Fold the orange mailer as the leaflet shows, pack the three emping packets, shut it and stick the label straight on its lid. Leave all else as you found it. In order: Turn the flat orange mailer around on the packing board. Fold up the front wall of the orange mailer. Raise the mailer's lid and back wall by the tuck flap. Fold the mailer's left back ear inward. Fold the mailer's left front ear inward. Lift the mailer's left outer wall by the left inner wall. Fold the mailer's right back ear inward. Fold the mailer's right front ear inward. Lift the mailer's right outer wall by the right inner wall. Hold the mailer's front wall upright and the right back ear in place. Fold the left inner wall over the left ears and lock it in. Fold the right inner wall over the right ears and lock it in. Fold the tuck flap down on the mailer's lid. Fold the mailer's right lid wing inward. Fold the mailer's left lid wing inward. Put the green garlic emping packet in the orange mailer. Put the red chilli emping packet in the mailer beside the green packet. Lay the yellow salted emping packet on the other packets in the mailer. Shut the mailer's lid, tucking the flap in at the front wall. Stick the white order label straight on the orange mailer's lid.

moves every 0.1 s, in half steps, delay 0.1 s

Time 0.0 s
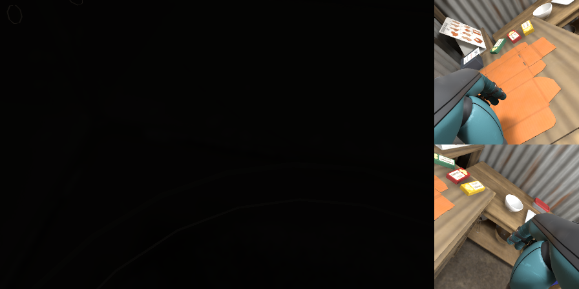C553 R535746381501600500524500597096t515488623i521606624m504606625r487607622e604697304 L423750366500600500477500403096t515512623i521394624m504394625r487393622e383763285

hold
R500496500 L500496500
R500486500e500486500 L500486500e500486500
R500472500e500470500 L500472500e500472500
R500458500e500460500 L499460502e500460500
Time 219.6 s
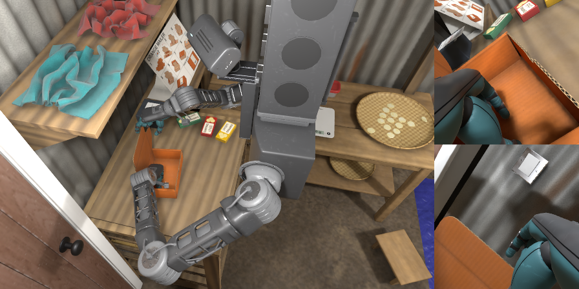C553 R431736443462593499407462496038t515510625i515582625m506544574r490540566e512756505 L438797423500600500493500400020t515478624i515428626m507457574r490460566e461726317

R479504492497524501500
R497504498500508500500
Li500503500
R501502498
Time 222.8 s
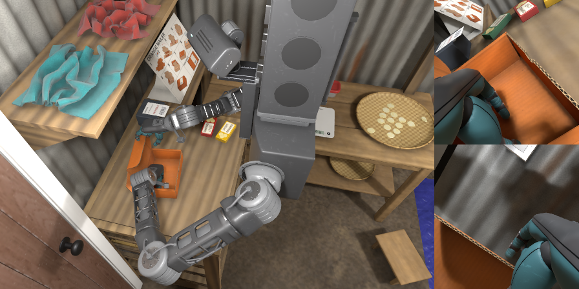C553 R430746442459591503409459506036t515511625i515581626m506543574r490540566e517759504 L438797423500600500493500400019t515477625i515429626m507457574r490460566e461726317

Ri500502500 Lt502510501
hold
hold
L503502499500500500500i500498501
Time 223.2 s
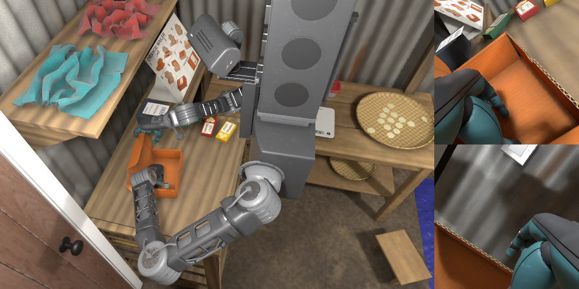C553 R430745442459591503409459506037t515511625i515582626m506543574r490540566e516759504 L438797423500600500493500400020t515477624i515427625m507457574r490460566e461726317

hold
L502502501t501505500i500499500
Lt499495499i500502499
Lt498492499i500503499
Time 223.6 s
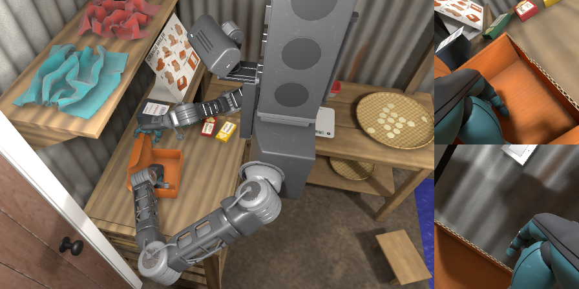C553 R430745442459591503409459506037t515511625i515582626m506543574r490540566e516759504 L438797423500600500493500400029t517485625i515425626m507457574r490460566e461726317

Lt498492499i500503500
L504512498t499493499
R502504501 L505522496t499495499
R502504501 L506524494i500501500
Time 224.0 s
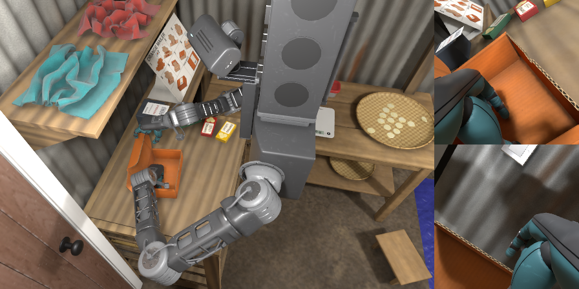C553 R430745442459591503409459506037t515511625i515582626m506543574r490540566e516759504 L438797423499600500493500400022t515479624i515428625m507457574r490460566e462727316

Lt499495500
L506524494
Lt500494500
L506524494499500497500i501502500
R503490499 Li501503500
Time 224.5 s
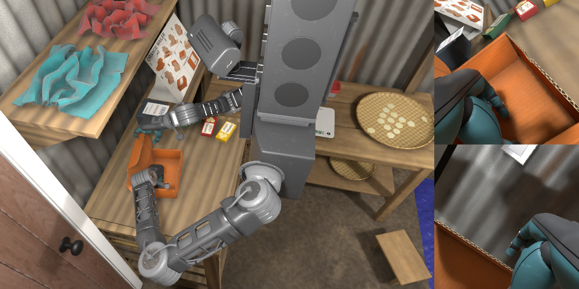C553 R430745442459591503409459506037t515511625i515582626m506543574r490540566e517759504 L439797423499600500493500400022t515478624i515427625m507457574r490460566e462727316

R501482503498498499500
R489494526485492494500
R480516553470482487500 Li501504500
R477530570459476483500
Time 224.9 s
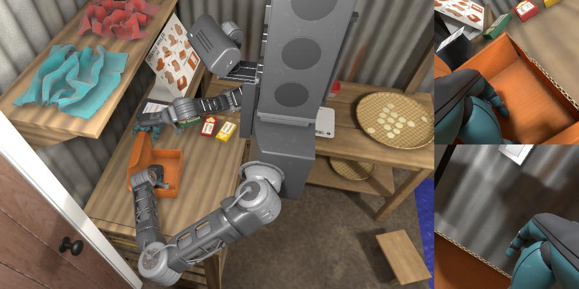C553 R428745447464593491407464504037t515511625i515582626m506543574r490540566e520758508 L438797422500600500493500400021t515478624i515427626m507457574r490460566e462727316

R475532573455476482500 Li501505500
R474534571455476482500 Li501505499
R475536569456476481500 Li500505499
R475538569456476481500 Lt499494500i500505499
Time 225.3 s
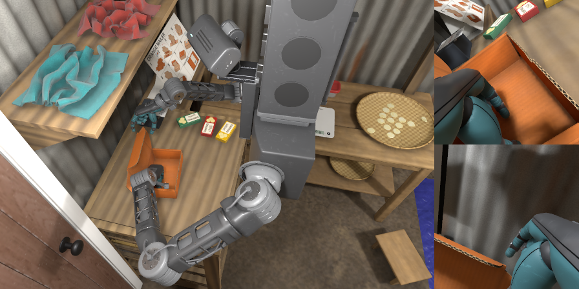C553 R423752460482588456403478496037t515511625i515582626m506543574r490540566e529755519 L438797422500600500493500400019t515477624i515430625m507457574r490460566e462727316

R475540566456476481500 L507524497t500495500
R470544562457476479500
R467546555457478479500
R460552536452482479500 Li500501500
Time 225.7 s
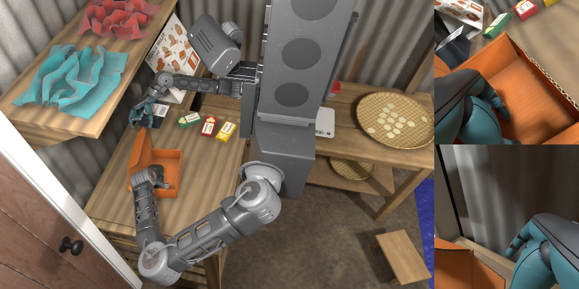C553 R417761473504571430402490485037t515511625i515582626m506543574r490540566e526753519 L438797422500600499493499400019t515477625i515431625m507457574r490460566e462726316

R453558512448486478500
R456558483448492478500
R465554465454498480500 Li500499500
R481536470470502487500
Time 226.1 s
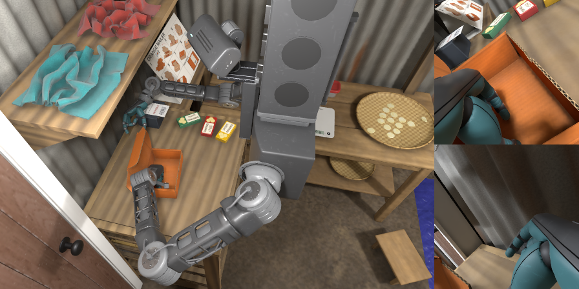C553 R409771470518539410402499480037t515511625i515582626m506543574r490540566e512754507 L438797422500600499493499400019t515477625i515431625m507457574r490460566e462726317

R494514487 Lt500496499
hold
Li500499501
hold
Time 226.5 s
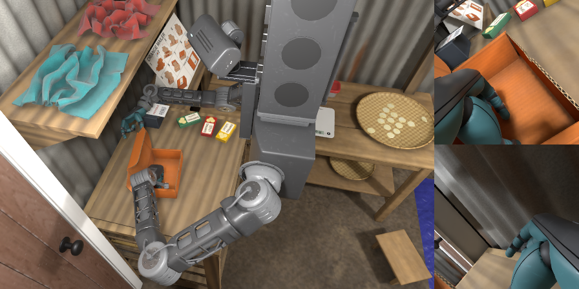C553 R407772468518534408402500481037t515511625i515582626m506543574r490540566e511755505 L438797422500600500493500400019t515477624i515431625m507457574r490460566e462727316

Li500498501
R507500500 Li499497501
R520496498500498500500
R538494499500500500500 Li499496501
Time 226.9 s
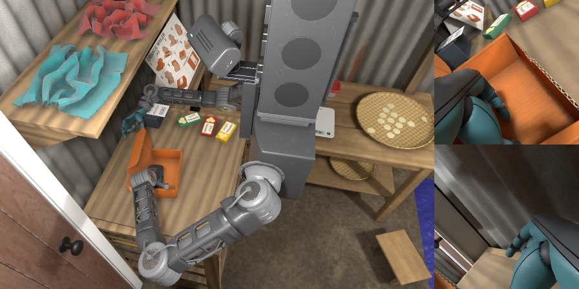C553 R409772468518534408402500480037t515511625i515582626m506543574r490540566e513756506 L438797422500600500493500400019t515477624i515431625m507457574r490460566e462727316

R560490501500508500500 Lt500496500
R569492501501514498500
R564498498501516498500 Li500495500
R550502495498518499500 Li499495500
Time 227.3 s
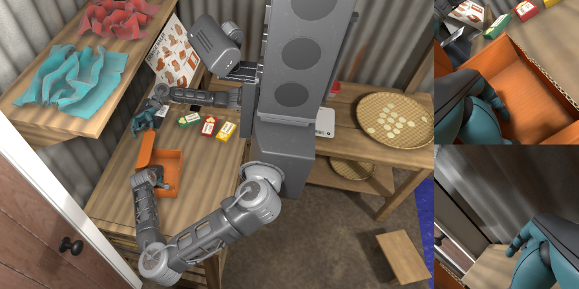C553 R421770468510535407401500489035t514513624i515582626m506543574r490540566e529761510 L438797422500600500493500400019t515477624i515431625m507457574r490460566e462727316

R544508493498518499500t501497500
R538510490498518499500t501496500 L505524499500500500500i499495501
R532510486500518500500t500494500 L505524499t500498501
R525506485500520500500t500493500 Li499494501
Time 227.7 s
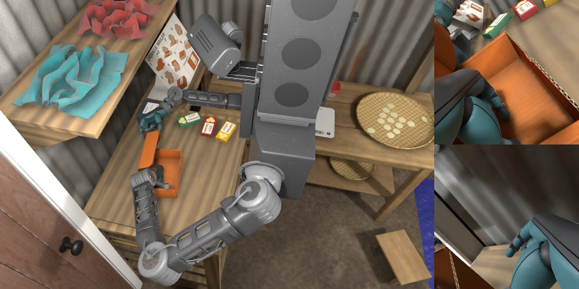C553 R427771466499534406400500501033t516515624i515582626m506543574r490540566e540764510 L438797422500600500493500400019t515477624i515430625m507457574r490460566e462727316

R519502483500522500500t500493500
R514500480500524500500t500493500e544506493
R510498476498524499500
R502494473498524499500 Lt499498500
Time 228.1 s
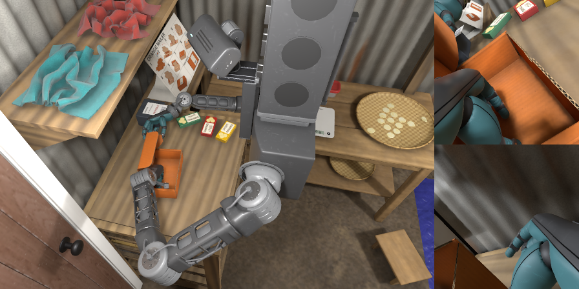C553 R430771462482534408402500520038t515509624i515582626m506543574r490540566e553766508 L438797422500600499493499400020t515477625i515428625m507457574r490460566e462726316

R492490467500524500500
R484490465500524500500 Lt499499500
R478494466500526500500t501499500
R482498475500524500500t501500500
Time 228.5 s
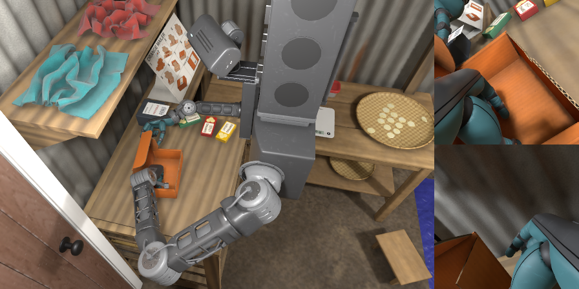C553 R428769457468534412406500534041t514507624i515582626m506543574r490540566e555768503 L438797422500600499493499400020t515477625i515428625m507457574r490460566e462726316

R489500487t501501500 Lt499499499i500496501
Rt501502500 Li500497501
hold
Rt502503500
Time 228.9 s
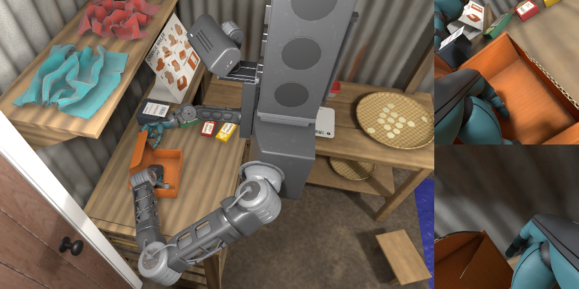C553 R425768455461534415409500542040t515508624i515582626m506543574r490540566e555771495 L438797422500600501493501400020t515478624i515429625m507457574r490460566e462727316

Rt501503500
hold
R501502498t501503501
Lt498498501
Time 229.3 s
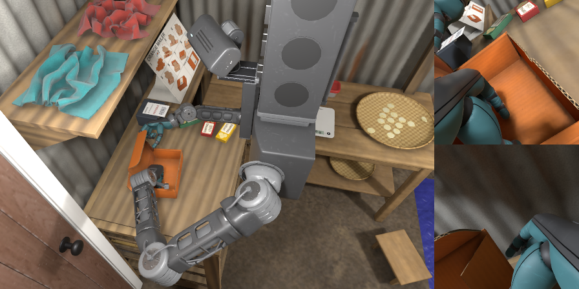C553 R425768454461534415409500541038t515510624i515582626m506543574r490540566e555771495 L438797422500600501493501400020t515478624i515429625m507457574r490460566e462727316

hold
Rt500502500
Lt498498500
R501502498t500503500i500496500
R500504496t500511500i500488500
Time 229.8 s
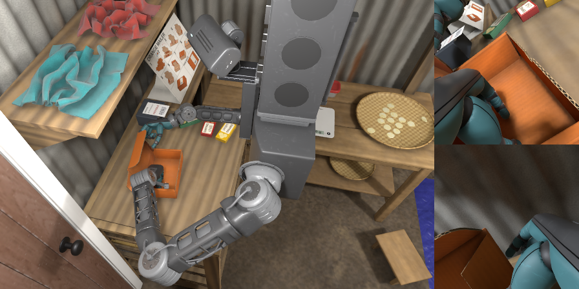C553 R425768454461534415409500541037t516511625i515582626m506543574r490540566e554772495 L438797422500600500493500400020t515477625i515429626m507457574r490460566e462727316

R501504491i500488500
R502502489t499510500i500488500
R500502488t499511500i500494500
R499504490t500510499i500494499 Lt498499500
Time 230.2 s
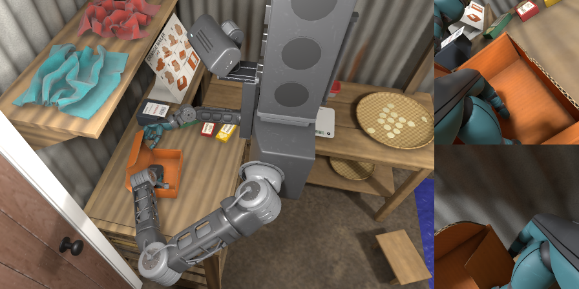C553 R425768453461534415409500542020t515521625i515569626m506543574r490540566e554772494 L438797422500600500493500400020t515477625i515429626m507457574r490460566e462727316

R499504490t500503499r500500499
R500502493t500504498i501492498m500500498r500500498
R498502492m500500497r500500497 Li500496500
R498502492t501507499i501493499m500500497r500500497
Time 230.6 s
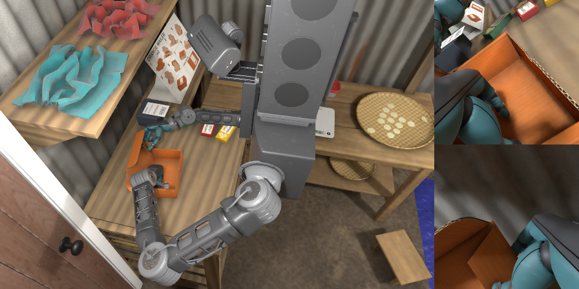C553 R424769451461534415409500542013t515525624i516564625m506543573r490540565e554772492 L438797422500600500493500400020t515478625i515429626m507457574r490460566e462727316

R498502492t501508499i500494499m500500497r500500497
R500504493t501508499i500494499m500500497r500500497 Lt497499500
R500504493t502509498i501492498m500500497
R500502493t502509498i502491498r500501498 Li500497501
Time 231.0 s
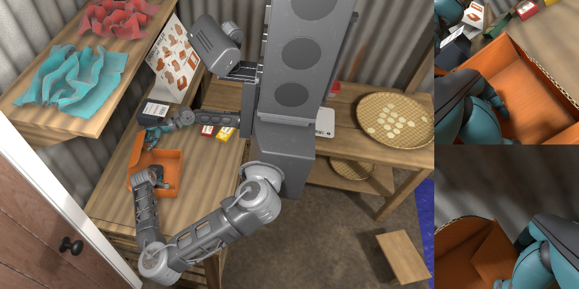C553 R424769449461534415409500542006t515530624i516560624m506543569r490541561e553773491 L438797422500600500493500400020t515477624i515428625m507457574r490460566e462727316

R500502493t501509497i501491497m500501498r500501498
Rt501509497i501490497m500501498r500501498
Rt500504499i500494498m500501498r500501498
R501502494t500501500i500497500m500500498r500501498
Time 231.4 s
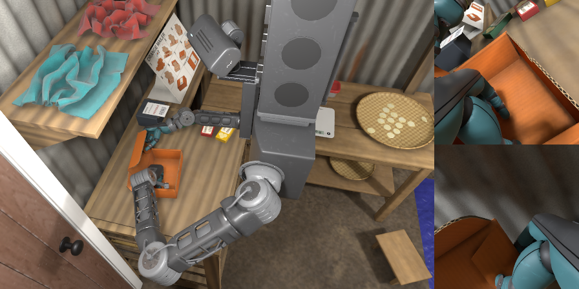C553 R423769449461534415409500542000t516535622i516556624m506545565r490542559e553773491 L438797422500600500493500400020t515478624i515429625m507457574r490460566e462727316

Rt500499500i500499500
Rt500499500i500500501m500499500
R503502495i500500499m500500501r500500501
R504502498i500500499
R508500502t500498500i500503499
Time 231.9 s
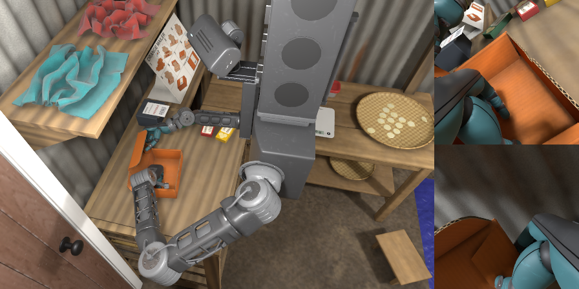C553 R423769449461534415409500542002t516534623i516557624m506545565r490543558e553773491 L438797422500600500493500400020t515478624i515429625m507457574r490460566e462727316

R512500507t500496500i500504500 Lt496499500
R515498514t500482501i499519501m500499503r500499503
R515496518500496500500t500474501i499527501m500499505r500499505
R513498522500494500500t499474500m500501504r500499505
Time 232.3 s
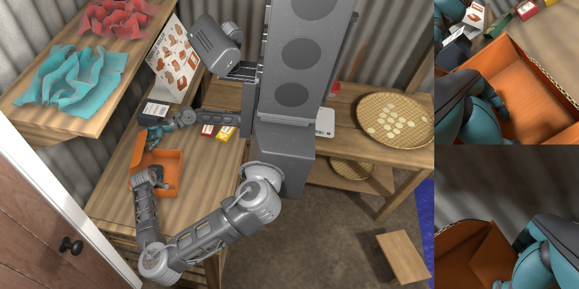C553 R426769451462534414409500541028t515517624i515576625m506544568r490542561e555772494 L438797422500600500493500400020t515477624i515428625m507457574r490460566e462727316

R510498527500492500500t500481499i500508500m500500505r500499504
R506500529500486500500i500499500m500499505r500499503 Li500497500
R500498531500482500500t500504501
R494498529500480500500t500510501
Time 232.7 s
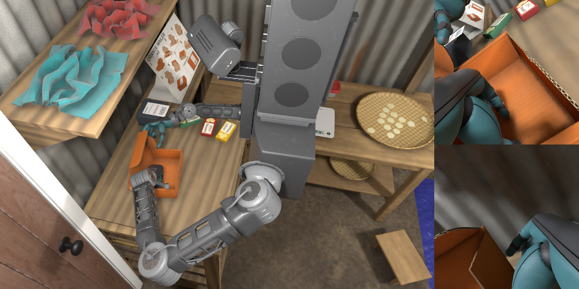C553 R427768457470534411405500532048t515500623i515583625m506543574r490540565e553768504 L438797422500600500494500400020t515477624i515428625m507457574r490460566e462727316

R492500530500478500500t501511501
R488500544500478500500t500509500 Li500498501
R487500557500480500500t500507500
R492500544500488500500t499506500 Li500499501
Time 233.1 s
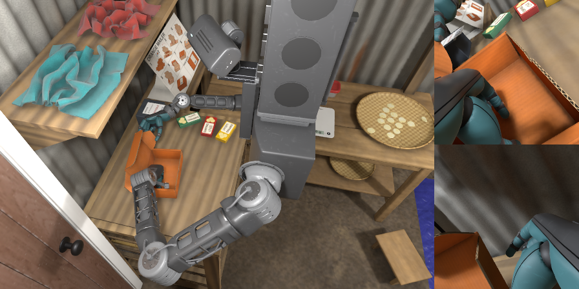C553 R425768464482534408402500519039t515510624i515583625m506543574r490540566e548765510 L438797422500600500493500400020t515478624i515428625m507457574r490460566e462727316

R499500518
hold
hold
R504500516501492498500t500501500
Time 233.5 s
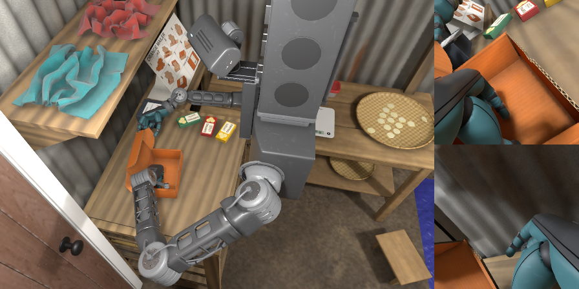C553 R425768468486534407401500515035t515513624i515583625m506543574r490540566e545763513 L438797423500600500493500400020t515478624i515429626m507457574r490460566e462727316

R505498531499484497500t500500501
R488500535500480500500t500499500
R471508522500480500500t500498500 Lt497499499i500498500
R452510502500484500500t500498500
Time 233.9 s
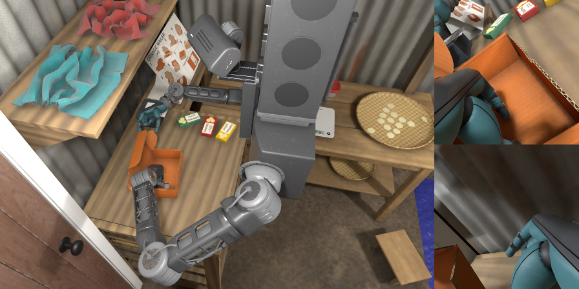C553 R422769473498534406400501502036t515512624i515583625m506543574r490540566e537761514 L438797423500600500493500400020t515478624i515429625m507457574r490460566e462727316

R449512488499488502500
R466510487 Lt498498500
hold
Lt498498501
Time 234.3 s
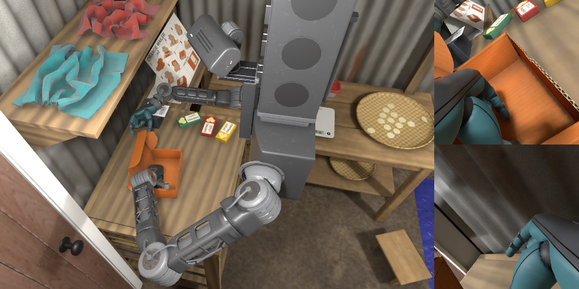C553 R415770472503534406400500497037t515511625i515583625m506543574r490540566e528760511 L438797423500600501493501400021t515478624i515429625m507457574r490460566e462727316

hold
hold
Lt498498500
Li501499501
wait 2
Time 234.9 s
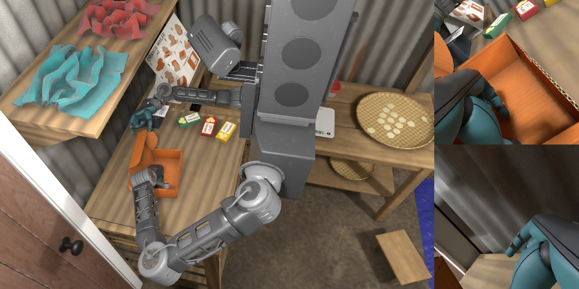C553 R415770471503534406400500497037t515511625i515583625m506543574r490540566e528760511 L438797423500600500493500400020t515478624i515429626m507457574r490460566e462727316

hold
R537496480501514498500
R570492460501526498500 Li500499500
R584504457500526500500
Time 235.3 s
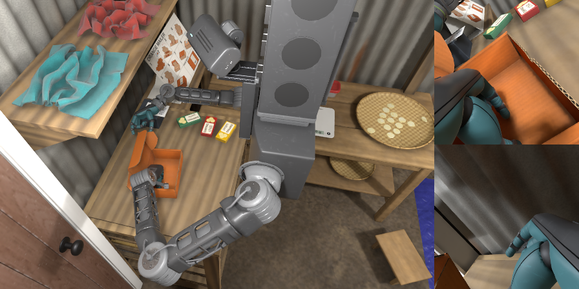C553 R422770468494535406400501506037t515511625i515583625m506543574r490540566e539762512 L438797422500600501493501400020t515478624i515429626m507457574r490460566e462727316

R564512466499520502500
R540512472500520500500
R515500474498522499500
R496492472498522499500
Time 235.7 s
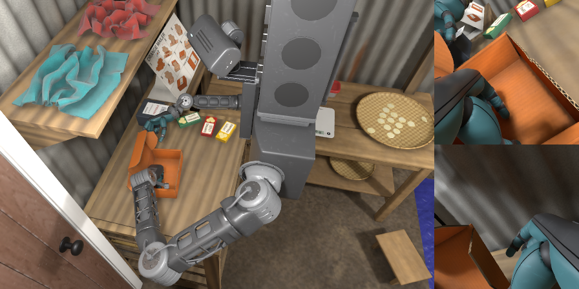C553 R430771461479534408403500522037t515511625i515583625m506543574r490540566e554765511 L438797422500600500493500400020t515478624i515428625m507457574r490460566e462727316

R487490467500524500500
R482492468500526500500
R481496473500526500500
R489498484500516500500
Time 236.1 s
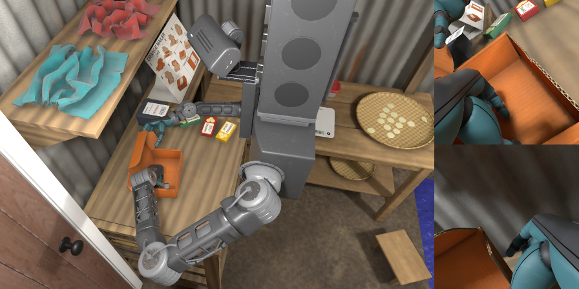C553 R426769455463534414408500539037t515511625i515583625m506543574r490540566e555769501 L438797422500600500493500400020t515478624i515428625m507457574r490460566e462727316

hold
Lt497498500
hold
R501502498t500505500i500494500
R500502496t500511500i500488500
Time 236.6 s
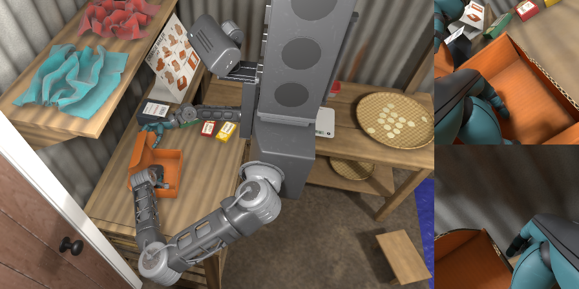C553 R425768455461534415409500542037t515511625i515583625m506543574r490540566e555770499 L438797422500600500493500400020t515478624i515428625m507457574r490460566e462727316

R501502491t500511500i500488500
R502502489t500511500i500488500 Li499500500
R502502489t500510500i500493500
R501504491t500504500i500495500
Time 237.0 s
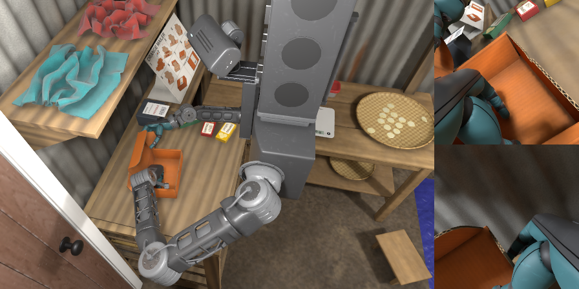C553 R425768453461534415409500542017t515524625i515568625m506543574r490540566e554771497 L438797422500600500493500400020t515478624i515428625m507457574r490460566e462727316

R499504490t500501499i500499499
R498504487t501505498i501494498m500500499r500500499 Lt498497500i500500501
R499506486t501512497i502489497m500500497r500500497
R499506486t501516496i502486496m500500497 Li501500500
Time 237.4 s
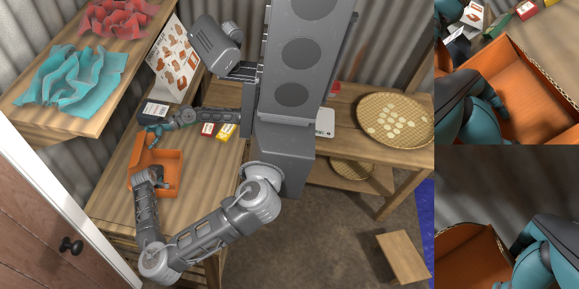C553 R425769452460534415409499542011t516528624i516563624m506545572r490540565e554771496 L438797423500600500493500400020t514478625i514429625m507457574r490460566e462727316

R498506485498500499500t500512497m500500497r500500497 Li501499500
R499506483m500500497r500500497 Lt498496500
R500508484t499504499i502487496m500500497
R500508484m500500497r500501497 Li500498501
